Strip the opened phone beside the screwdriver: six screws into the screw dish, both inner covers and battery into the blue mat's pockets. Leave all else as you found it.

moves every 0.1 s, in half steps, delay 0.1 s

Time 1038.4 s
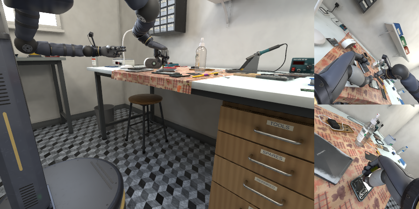C517 R507508495516599500598484487003t516537624i524556626m506555625r490543556l478542551e490455419 L442486520585500447447500415035t515478624i524428625m506428625r490460566l478461559e330483471

Rt500509497
Rt500508497m500496498
Rt500507498i499495499
Ri499496499
Rt500508498i499495498
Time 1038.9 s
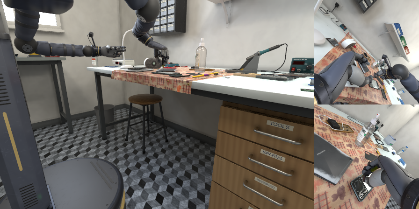C517 R507508495516599500598484487004t515536624i524556626m506555625r490543556l478542551e490455419 L442486520585500447447500415035t515478624i524428625m506428625r490460566l478461559e330483471

Rt500507498i499496498
Rt500506498m500497498r500500501l501500501
Ri499497499m500497499r500499501
R500498500i499496499
R500496500t500509497i498495498m500495498
Rt500510497i498494498r500500499
R501498498r500501499
Rt500509497m500496498l500500499
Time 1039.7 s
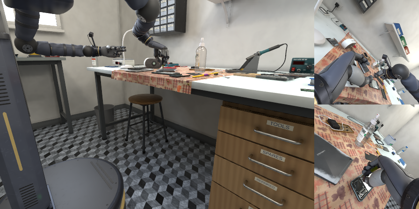C517 R507508495516599500598484487004t515537624i524556626m506555625r490542557l478542552e490455419 L442486520585500447447500415035t515478624i524428625m506428625r490460566l478461559e330483471

hold
R500502500
R500506500t500508497i499495498
Rt500508498
Rl500500501
Rt500510497i498494498
